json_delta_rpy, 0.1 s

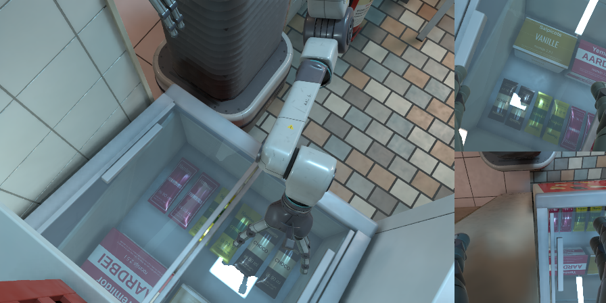R 334 62 944, 0 0 -100, 0 100 0, 126, tips 0 -75 146, 12 74 147, -12 74 147. L 573 560 785, 59 14 -80, 32 -94 7, 126, tips 0 75 145, 12 -74 147, -12 -74 147. Camera 665 508 1660, -24 -17 -96, -60 80 0

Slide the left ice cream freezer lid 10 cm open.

{"left": {"position": {"x": -1.7, "y": 19.5, "z": -5.9}, "rotation": {"roll": -0.8, "pitch": -0.2, "yaw": 2.7}}}
